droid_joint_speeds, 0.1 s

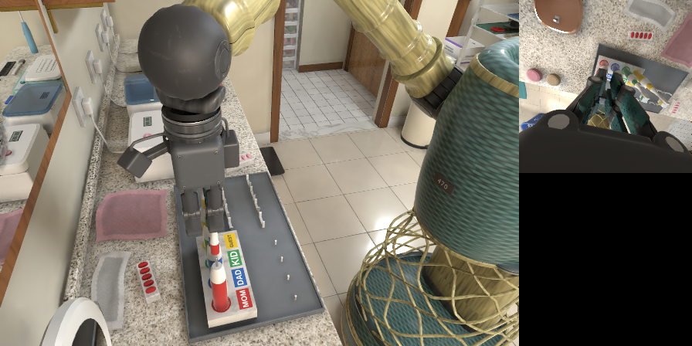R joints 133 5 57 73 -42 -83 56, 786 115 1069, 1 -1 -100, -8 -100 1, 10. Torso joints 448. Camera 826 460 1428, -25 -73 -63, -95 32 1

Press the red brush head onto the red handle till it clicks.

[-0.01, 0.00, -0.02, 0.03, -0.01, 0.04, 0.01, 1.00, 0.000]
